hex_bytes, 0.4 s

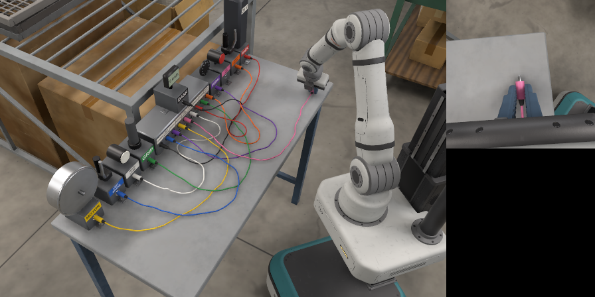R 361 1101 1300, 21 91 36, 86 0 -51, 13. Base. Camera 1956, 0 75 67, 100 0 0

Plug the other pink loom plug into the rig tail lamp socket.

87B7C06DC85980172FFF1800800800
